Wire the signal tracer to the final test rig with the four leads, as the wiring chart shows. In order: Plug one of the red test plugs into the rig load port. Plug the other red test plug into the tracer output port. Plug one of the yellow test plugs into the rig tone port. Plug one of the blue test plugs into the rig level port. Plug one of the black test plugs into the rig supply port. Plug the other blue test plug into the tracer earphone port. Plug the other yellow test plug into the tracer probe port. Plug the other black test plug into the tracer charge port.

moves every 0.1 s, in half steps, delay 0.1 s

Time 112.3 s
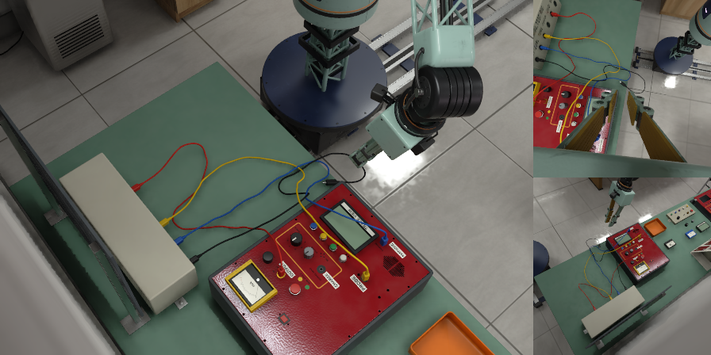C560 R552778426475593526572500570028e564648510

R496534529518460527500
R496536529516460528500
R498542526516460530500
R498546526512460533500
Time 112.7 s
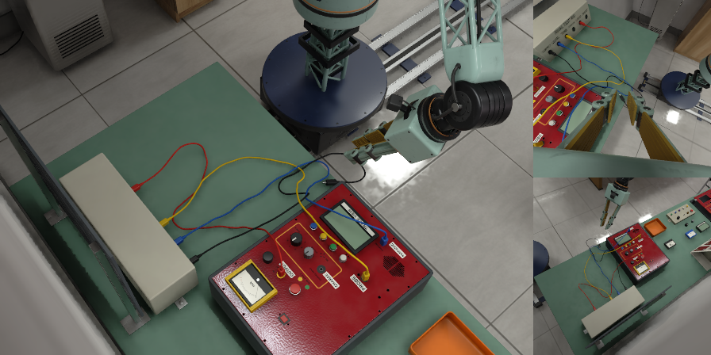C560 R550786433452583526548500588028e574652508

R498550523509462532500
R498552523507462532500
R499558520505462533500
R499566517502462532500
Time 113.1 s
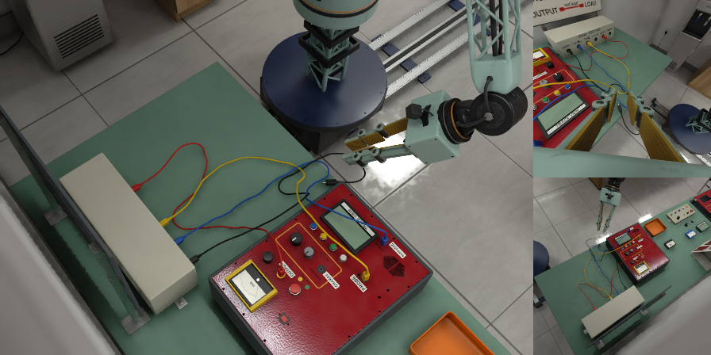C560 R549796438429568515521500598028e587657508

R500576514502464528500
R501582512500472522500
R501584509499484513500
R501576504499492506500
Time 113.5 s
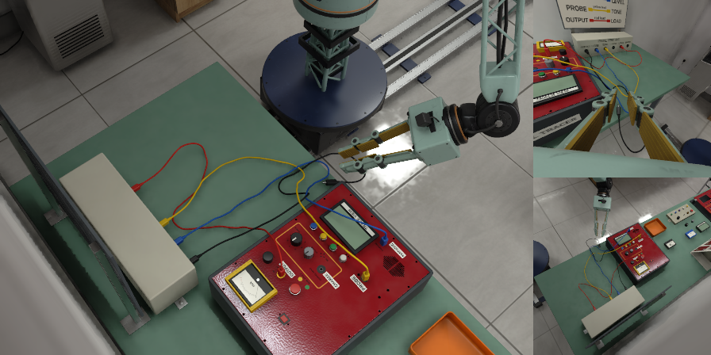C560 R549811441415552497496500600028e600668504

R498548501
R499522503
R501506502
hold
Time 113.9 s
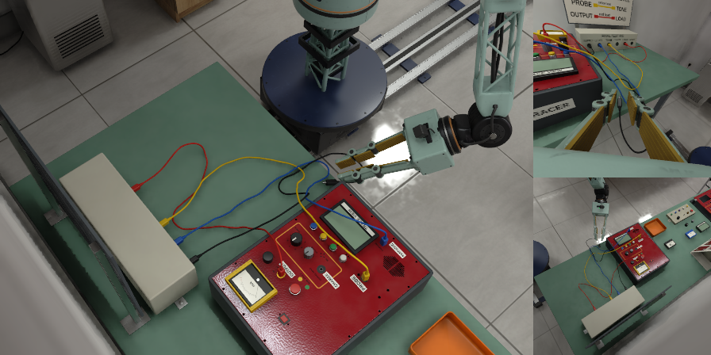C560 R549822442413549494493500600028e603677500

hold
R499502498500500500493
R499504498499498503500
R497510499499494510500
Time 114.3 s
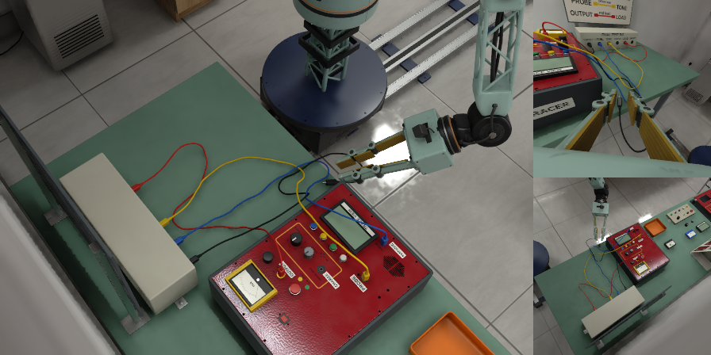C560 R549823442414550494493500600028e603677500

R494518499498488518500
R492528498497486521500
R491530501497488521500
R492532498497492514500
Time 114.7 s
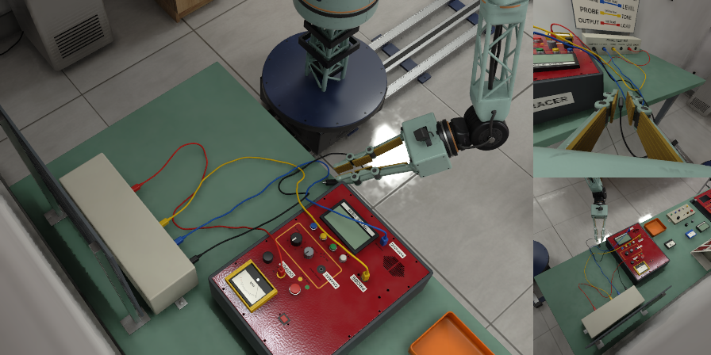C560 R548827442410541487486500599021e606685498

R492530498498496508500
R493518500499498503500
R497510499
hold
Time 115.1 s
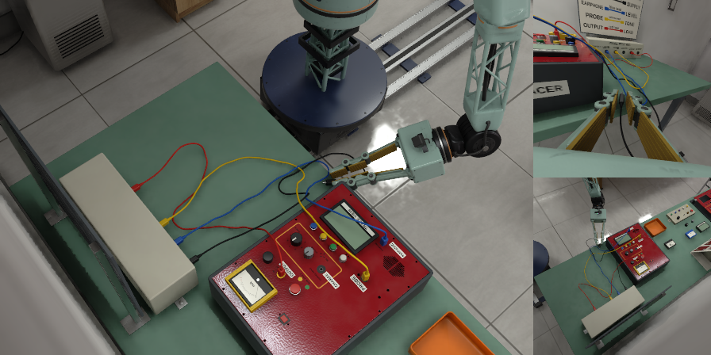C560 R546832441407534484483500598021e609694495

hold
hold
R500500500500500500479
hold
hold
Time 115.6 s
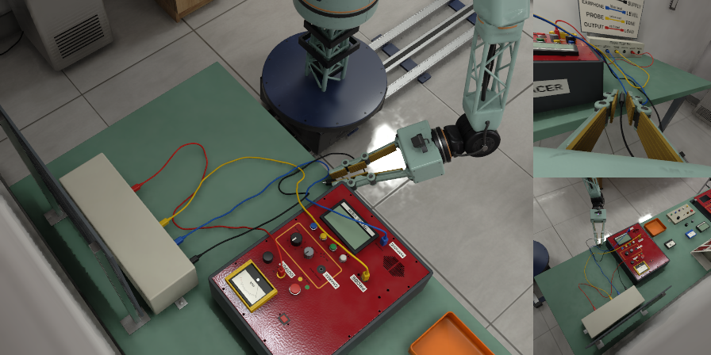C560 R546833441408534483482500598021e609694495

hold
hold
hold
hold
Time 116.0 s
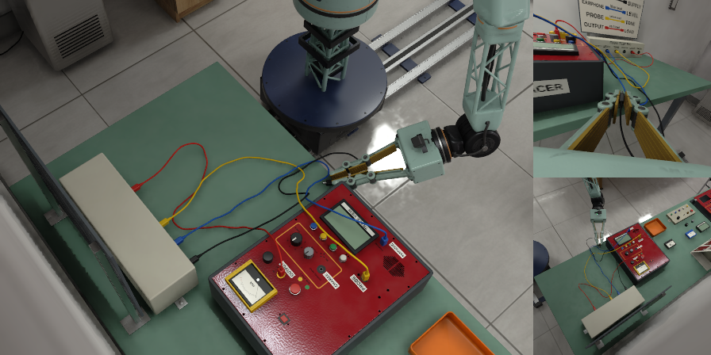C560 R546833441408534483482500598012e609694495

hold
R501496502
R503490501
R508470502
R516446502
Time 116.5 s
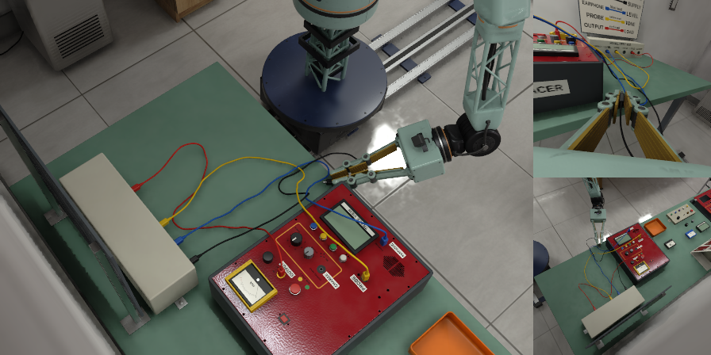C560 R546832442408534483482500598012e609693495

R519420504
R520408501501506497500
R517408493502516489500
R512414482502526482500
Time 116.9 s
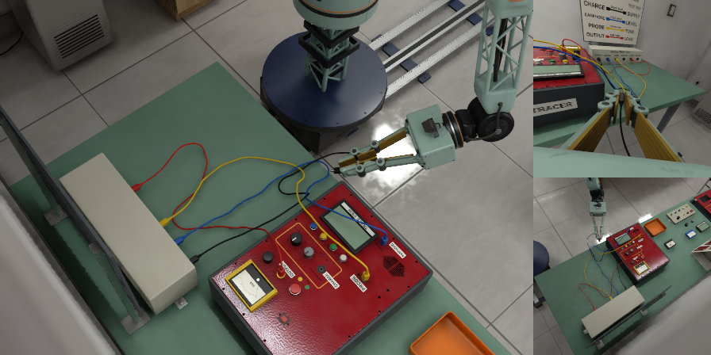C560 R549819442408535482481500598012e609679502

R503424472502534474500
R497436466500540468500
R492446462498542465500
R489452462495540465500
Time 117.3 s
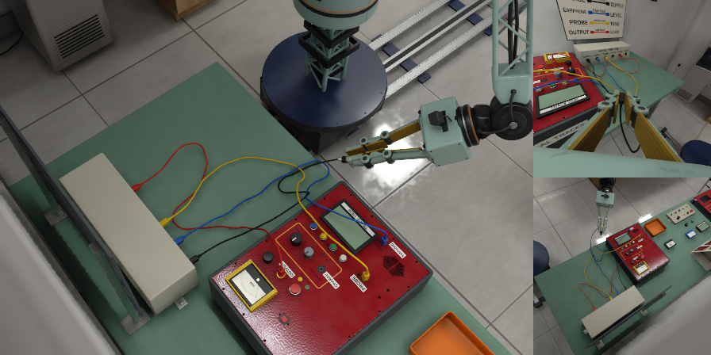C560 R551799437415552504505501600012e598665505

R486458461491540465500
R485462460489540466500
R482466459488540467500
R481470460484542470500
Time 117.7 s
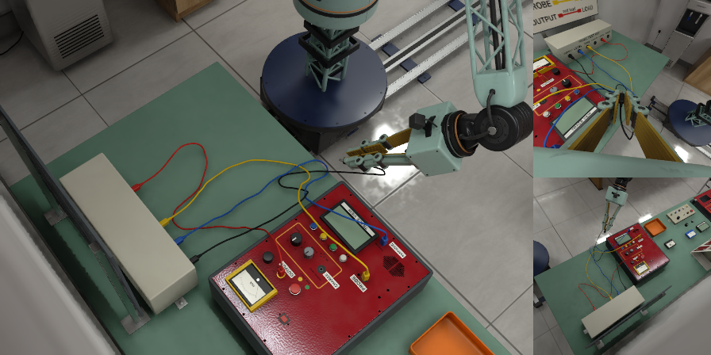C560 R549789429435572524535501594012e583661503

R478474464483542471500
R481476465480542470500
R479478466478542471500
R481480467476544475500
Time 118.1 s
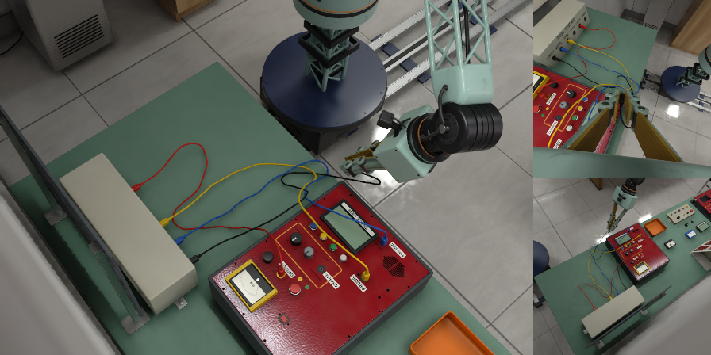C560 R546784422457585530559501581012e567660502

R481484467474544476500
R482482469474544479500
R483484471472544480500
R484486470470544484500
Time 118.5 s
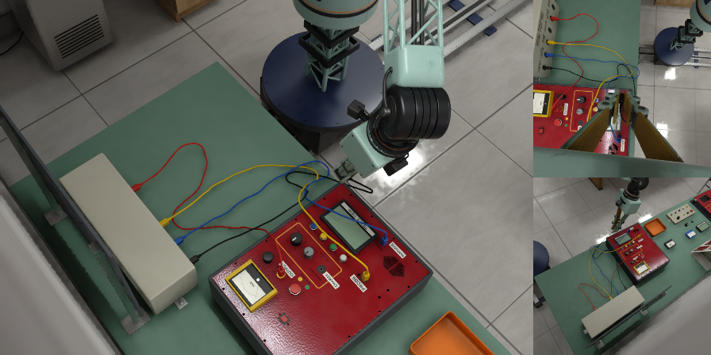C560 R541779414484596524584501554012e554655504

R486486471469546487500
R487488470469546490500
R487490470470546491500
R489490469471546496500
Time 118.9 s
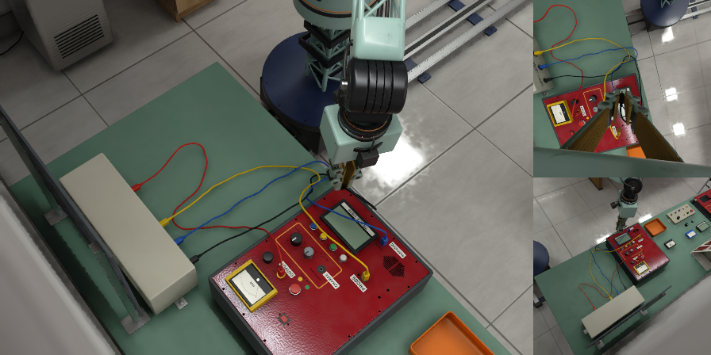C560 R538776408498600506597501523012e546645512

R491492468473548499500
R492494467472548502500
R494496466473546503500
R495498467476546507500
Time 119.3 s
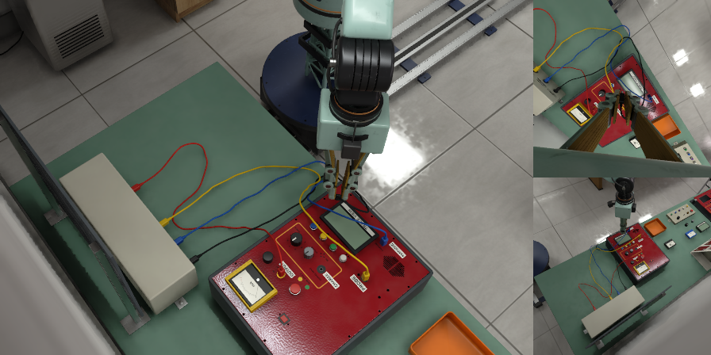C560 R536774402499599490600500491012e545638518

R495500465478546507500
R496502462479544509500
R496506462482542509500
R498512461483542511500
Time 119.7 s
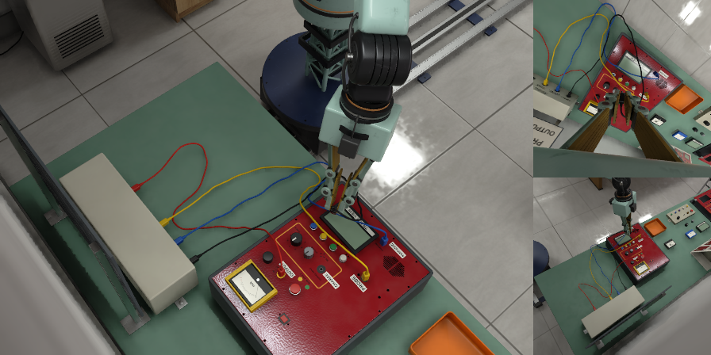C560 R535773394488596475589500455012e549636519

R498516461484542513500
R498522458486542514500
R498534458487544516500
R500546457488546518500
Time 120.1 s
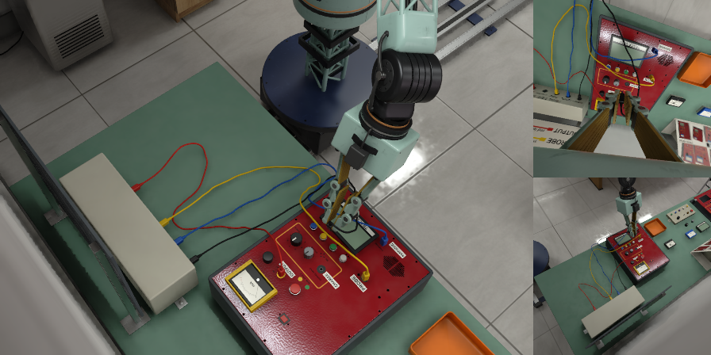C560 R534776386473592472571500430012e555643514

R500562461489544517500
R501576466489540517500
R498584475492528513500
R500580486494514509500
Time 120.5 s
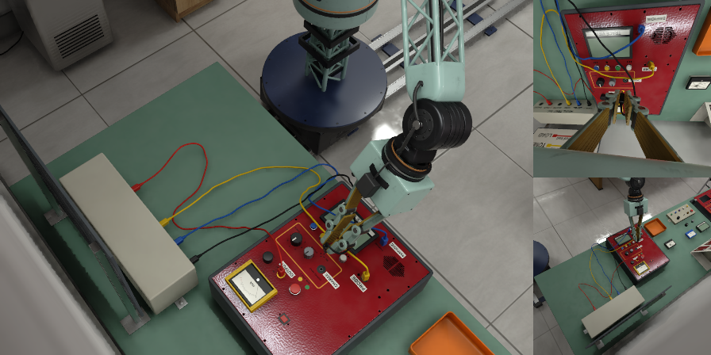C560 R534788378456587479544500410012e563661501

R498554494
R501528497
R500510500
hold
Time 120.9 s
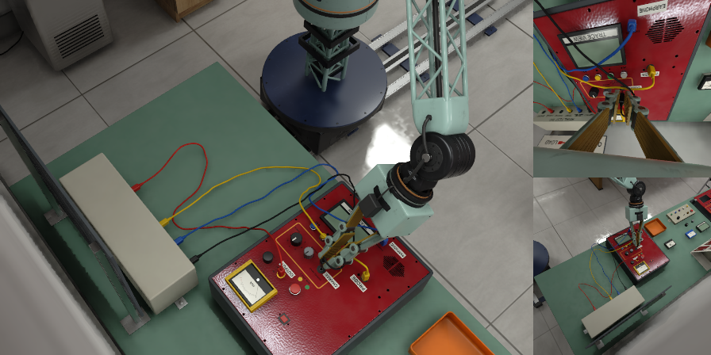C560 R534800376451585479539500408012e566670495

hold
hold
hold
R500504500
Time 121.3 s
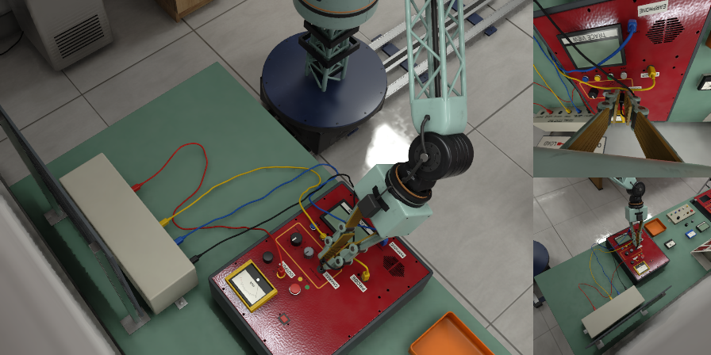C560 R534800376451585479539500408012e566670495

R500508500
R500512500
R500510500
R500510500
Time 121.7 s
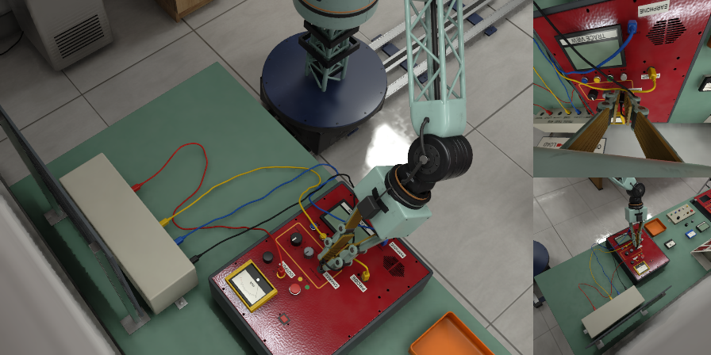C560 R534802376451585479539500408012e566671495

R500510500
R500512500
R501512502
R501514502
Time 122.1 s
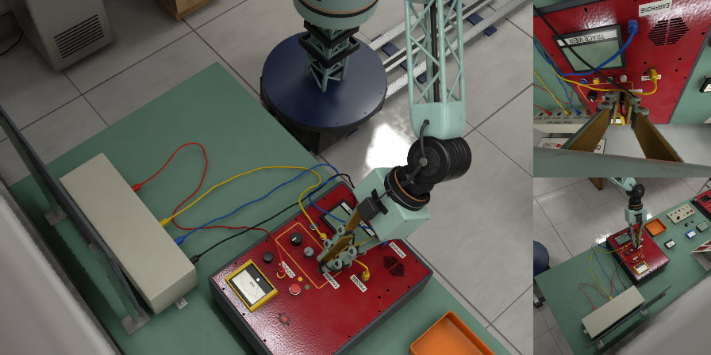C560 R534804376451584479539500408012e566672494

R501518502
R501520502
R501522502
R501526502
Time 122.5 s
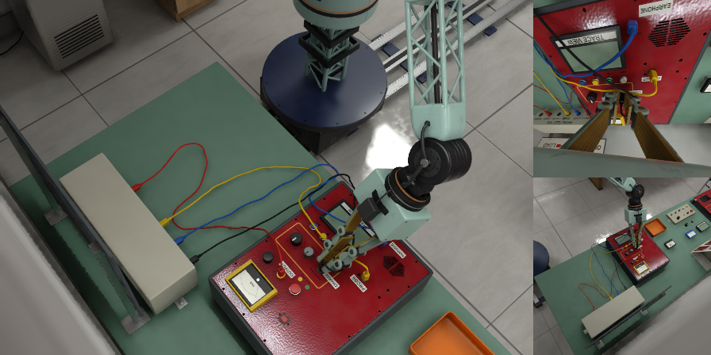C560 R534805376450584479539499408012e566673494

R501526502
hold
hold
R500510500
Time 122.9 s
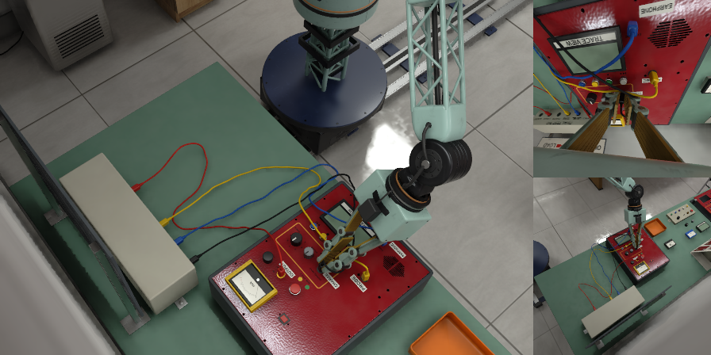C560 R534806376449584478539499408012e567673494

R500500500
R500498500
hold
hold
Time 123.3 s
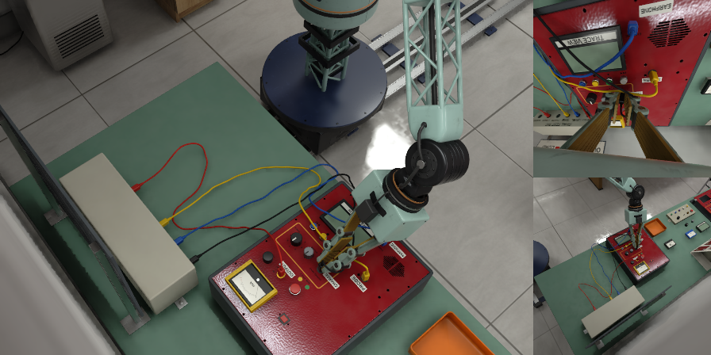C560 R534805376452585479539500408012e565673494

R502500499501500502510
R502500499502500499509
hold
hold
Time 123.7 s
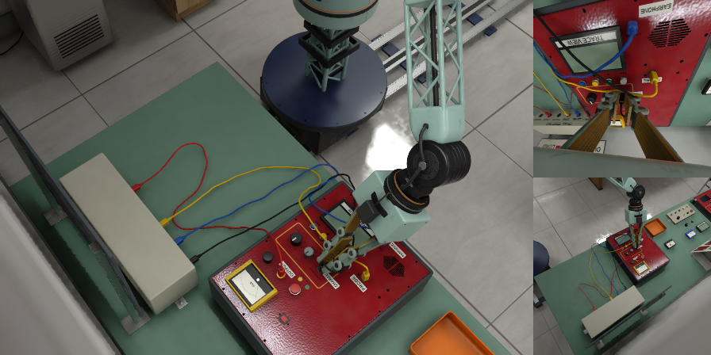C560 R534805376451585480539500408016e566673494

R500500500
hold
R501498502
R503494501
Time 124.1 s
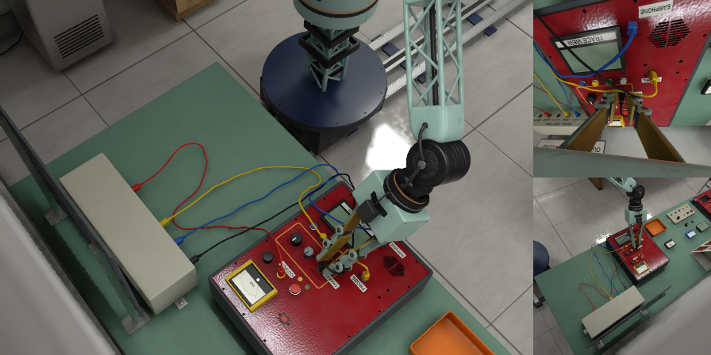C560 R534805376451585480539500408021e566673494

R509478503
R518454509
R527430518500500500540
R529418526502500499540
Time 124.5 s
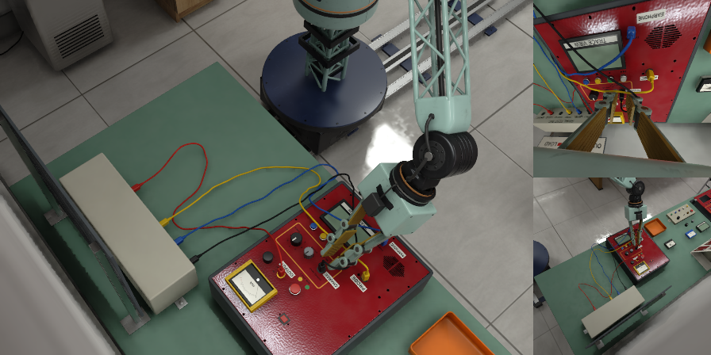C560 R537798377451585479539500408021e567670496

R527422537503502493540
R522432550507502486540
R512444564512500478530
R506454573516500470500
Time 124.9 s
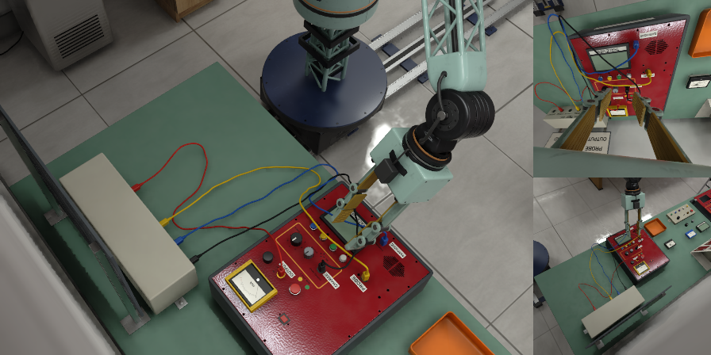C560 R542782386457588480539499408061e568655505

R503456580518502466500
R503456580519502463500
R504460574518502466500
R501464567518502469500
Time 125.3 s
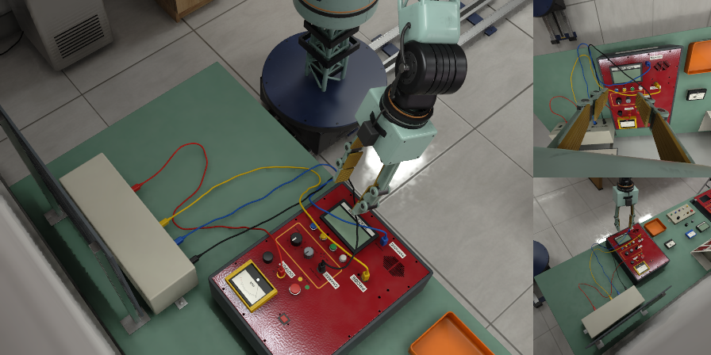C560 R543774401475596488539499408070e559639517

R502474549515500476500
R500488529509500484500
R499498510
R499500503505502497500
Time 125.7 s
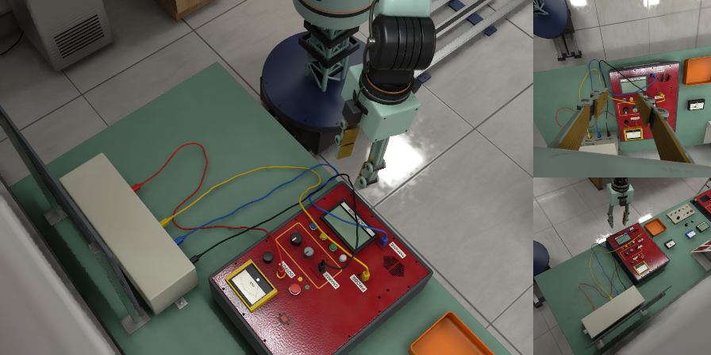C560 R544768412491599494539498408070e552633523

hold
hold
hold
R500502500500500500540
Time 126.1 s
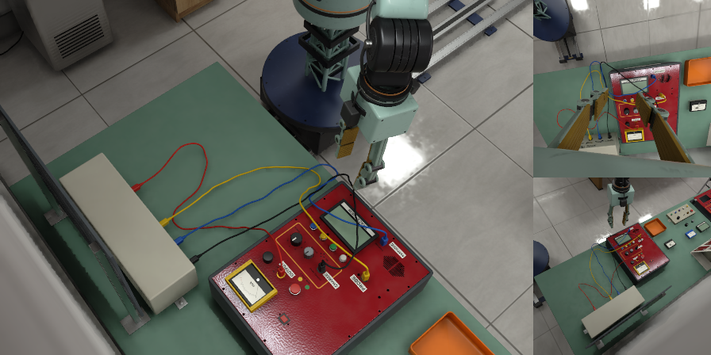C560 R544768412492600496539500408070e551633522

R500500500500500500540
R500500500500500500540
R500500500500500500540
R500500500500500500540
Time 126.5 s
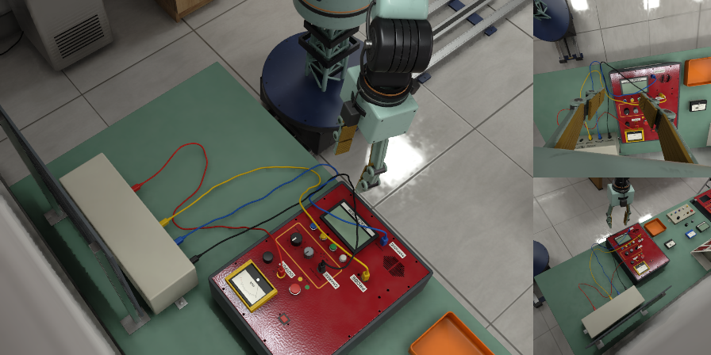C560 R544768412492600496539500408087e551633522

R500500500500500500540
R501500502500500500540
R501500502500500500540
R500500500500500500532
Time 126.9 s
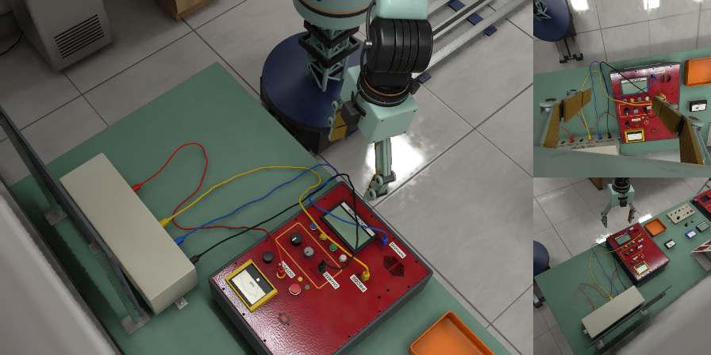C560 R544768412492600496539500408152e551633522

hold
hold
hold
hold
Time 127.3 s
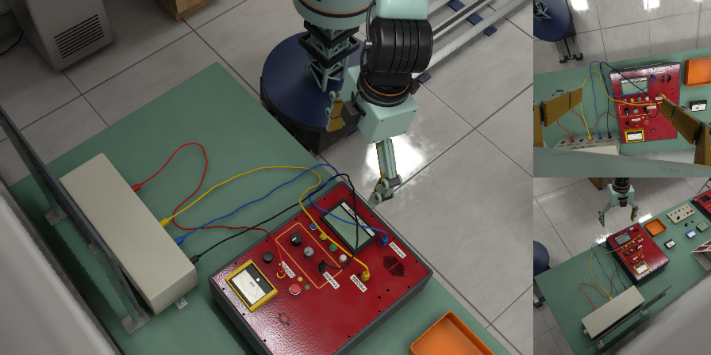C560 R544768412492600496539500408176e551633522

hold
hold
hold
hold
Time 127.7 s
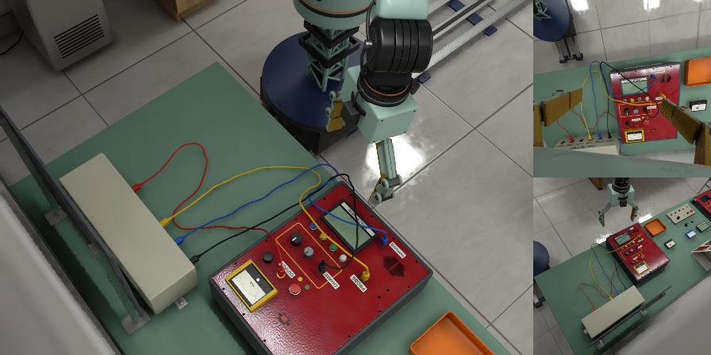C560 R544768412492600496539500408176e551633522

hold
hold
hold
hold
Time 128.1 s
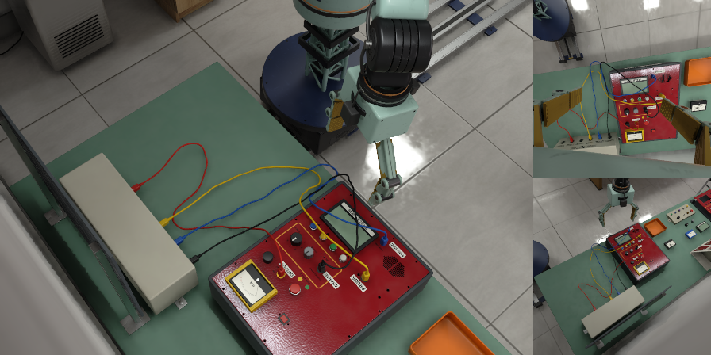C560 R544768412492600496539500408176e551633522

done
